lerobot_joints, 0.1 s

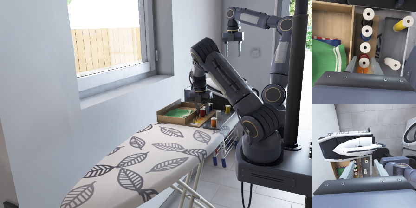R joints 6 -5 -3 74 -21 107 -106, 323 -395 1245, 0 0 -100, -100 -1 0, 60. L joints -29 50 21 85 -25 52 -31, 417 -156 962, 0 -26 -97, -100 0 0, 41. Torso joints 511. Base. Camera -86 1187 1399, 49 -83 -26, -87 -50 -5
{"right_j1.pos": 5.5, "right_j2.pos": -4.6, "right_j3.pos": -2.8, "right_j4.pos": 73.6, "right_j5.pos": -21.3, "right_j6.pos": 106.8, "right_j7.pos": -105.9, "right_grip.pos": 54, "left_j1.pos": -28.8, "left_j2.pos": 50.5, "left_j3.pos": 20.6, "left_j4.pos": 85.3, "left_j5.pos": -24.9, "left_j6.pos": 52.4, "left_j7.pos": -30.8, "left_grip.pos": 37, "t1.pos": 510.9, "forward.pos": 0.0, "left.pos": 0.0, "turn_left.pos": 0.0}

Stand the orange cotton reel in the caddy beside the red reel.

{"right_j1.pos": 5.5, "right_j2.pos": -4.6, "right_j3.pos": -2.8, "right_j4.pos": 73.7, "right_j5.pos": -21.3, "right_j6.pos": 106.7, "right_j7.pos": -105.9, "right_grip.pos": 54, "left_j1.pos": -29.2, "left_j2.pos": 49.0, "left_j3.pos": 21.3, "left_j4.pos": 84.1, "left_j5.pos": -24.1, "left_j6.pos": 55.1, "left_j7.pos": -31.1, "left_grip.pos": 37, "t1.pos": 510.9, "forward.pos": 0.0, "left.pos": 0.0, "turn_left.pos": 0.0}
